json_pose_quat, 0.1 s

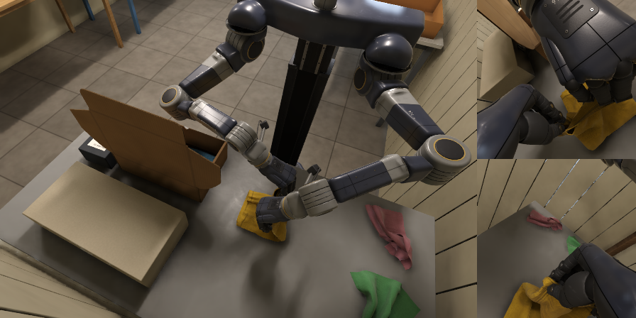R 395 68 917, 0 18 -98, 0 98 18, 0, tips 15 38 124, 22 52 126, 3 48 125, -13 47 122, -27 49 109. L 512 74 914, 0 18 -98, 0 98 18, 0, tips 14 -41 125, 22 -50 126, 5 -52 125, -12 -47 122, -27 -49 109. Base. Camera 848 81 1642, -55 -21 -81, -40 92 4
{"right": {"position": [0.395, 0.068, 0.917], "rotation": [0.002, -0.001, 0.996, 0.091], "gripper": 0.000, "thumb": [0.015, 0.038, 0.124], "index": [0.022, 0.052, 0.126], "middle": [0.003, 0.048, 0.125], "ring": [-0.013, 0.047, 0.122], "little": [-0.027, 0.049, 0.109]}, "left": {"position": [0.512, 0.074, 0.914], "rotation": [0.001, 0.000, -0.996, -0.092], "gripper": 0.000, "thumb": [0.014, -0.041, 0.125], "index": [0.022, -0.050, 0.126], "middle": [0.005, -0.052, 0.125], "ring": [-0.012, -0.047, 0.122], "little": [-0.027, -0.049, 0.109]}, "base": [0.000, 0.000, 0.000]}

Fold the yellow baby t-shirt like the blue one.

{"right": {"position": [0.394, 0.048, 0.906], "rotation": [0.001, 0.000, 0.993, 0.120], "thumb": [0.020, 0.074, 0.106], "index": [0.018, 0.028, 0.115], "middle": [0.005, 0.039, 0.120], "little": [-0.028, 0.049, 0.109]}, "left": {"position": [0.512, 0.053, 0.903], "rotation": [-0.002, 0.001, -0.993, -0.119], "thumb": [0.020, -0.079, 0.104], "index": [0.018, -0.029, 0.115], "middle": [0.005, -0.040, 0.119], "little": [-0.028, -0.049, 0.109]}}
